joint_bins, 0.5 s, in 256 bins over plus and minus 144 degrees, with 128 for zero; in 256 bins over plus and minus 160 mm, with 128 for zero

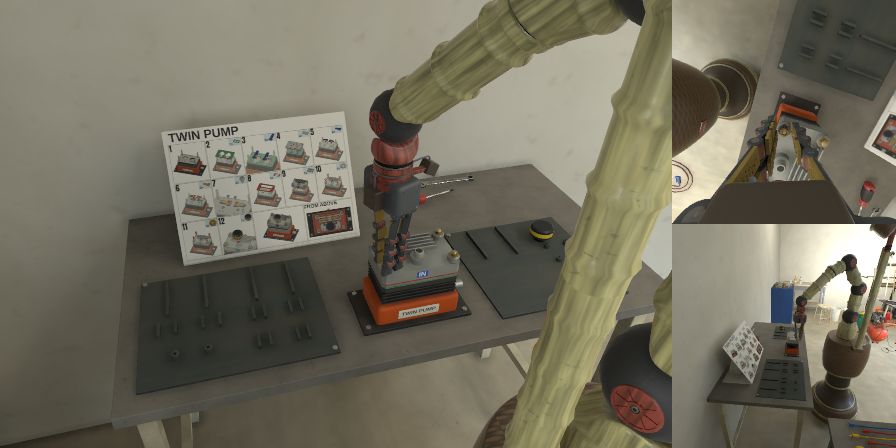R joints -27 -4 32 105 0 46 -89, 440 213 973, 0 0 -100, 89 45 0, 22. Torso joints 175. Base. Camera -275 417 1582, 80 -12 -59, -15 -99 0

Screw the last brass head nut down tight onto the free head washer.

128 128 128 129 128 128 89 12 128 128 128 128
